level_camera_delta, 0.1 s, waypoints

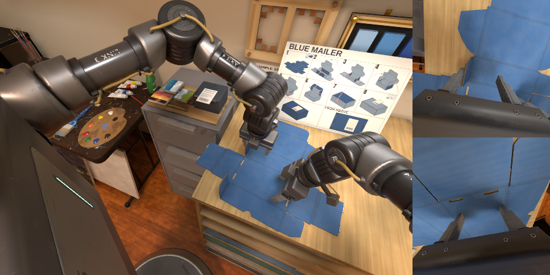R 214 586 288, -32 93 20, -53 0 -85, 80. L 163 557 430, 14 96 23, 86 0 -52, 70. Base. Camera 584, -2 76 65, 100 3 0

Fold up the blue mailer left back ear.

R498508500500499500501 L500502498499501500500 B500500500
